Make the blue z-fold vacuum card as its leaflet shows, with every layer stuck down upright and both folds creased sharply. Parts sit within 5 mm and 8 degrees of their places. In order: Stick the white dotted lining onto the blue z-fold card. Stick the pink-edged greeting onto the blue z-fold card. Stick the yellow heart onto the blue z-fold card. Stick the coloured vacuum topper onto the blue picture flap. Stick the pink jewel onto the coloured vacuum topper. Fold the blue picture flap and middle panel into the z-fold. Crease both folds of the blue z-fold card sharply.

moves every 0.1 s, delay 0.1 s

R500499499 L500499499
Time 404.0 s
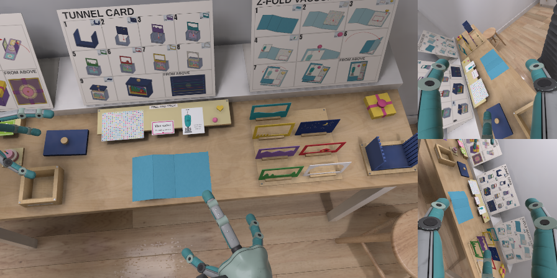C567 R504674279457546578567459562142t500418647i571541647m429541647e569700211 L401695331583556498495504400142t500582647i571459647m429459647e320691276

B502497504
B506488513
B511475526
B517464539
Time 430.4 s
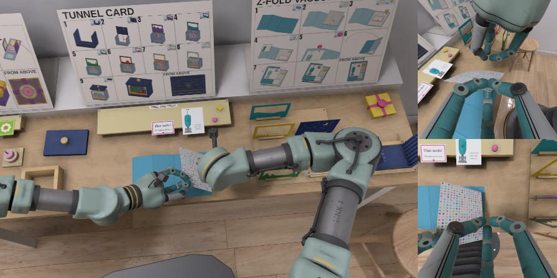C567 R504741328497595531590516460006t500489647i510505646m490506646e575676314 L484740319575553540563463431000t500509646i506498646m492496647e380673287

R497503497 L497517498512502497500e493535487
R493512495502500500500 L496523497516502496500e489550478
R489521493503500500500 L496527497518502496500e488560470
R486527491504500500500 L496528497517502497500e489562465
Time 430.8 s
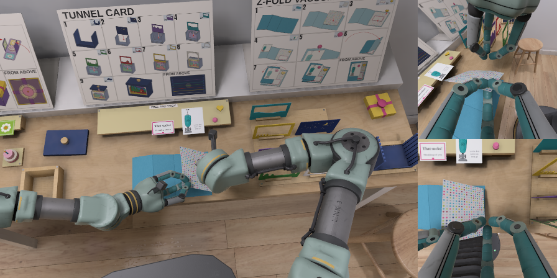C567 R502745328497595533590516460006t500489647i510505646m490506646e573679314 L483747319578543546560473424000t500509646i506498646m492496647e377687281

R486527490504500500500 L496525498514501497500e493553467
R487525491504500501500 L497521498509501498500e497539475
R490518493 L498515498e500524485
R494511496502500500500 Le501512493
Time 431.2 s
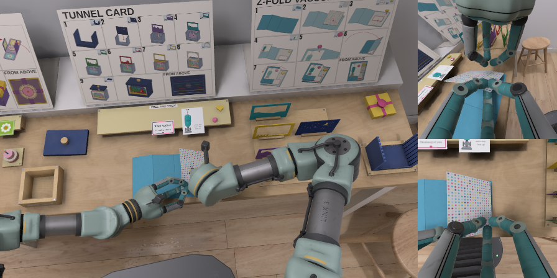C567 R498754325497593536590518461006t500489647i510505646m490506646e568687314 L482755319579535550558481421000t500509646i506498646m492496647e375701273

hold
hold
hold
L500500500500500503500
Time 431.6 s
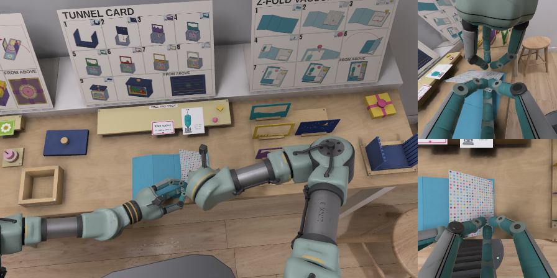C567 R497755325497593537590518461006t500489647i510505646m490506646e567688314 L482756319579535550558481421000t500509646i506498646m492496647e375702272

L499502500500500506500
L499503500500501509500
R501499499499500500500 L498505500500501511500
R501503500495500500500 L498505499499500513500
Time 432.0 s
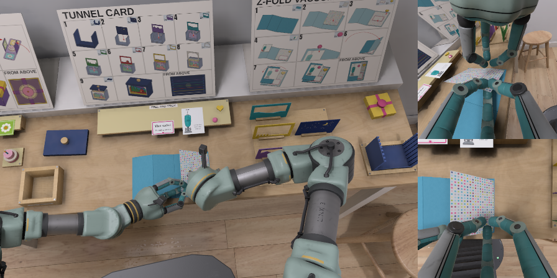C567 R497755325497593537590518461006t500489647i510505646m490506646e567688314 L481757319577540549559485420000t500509646i506498646m492496647e377699276

R500506500489500499500 L498505499499500514500
R500510501484500499500 L498505499499500514500
R499512501482500499500 L498505500499500514500
R499513501484500499500 L499505499498500513500
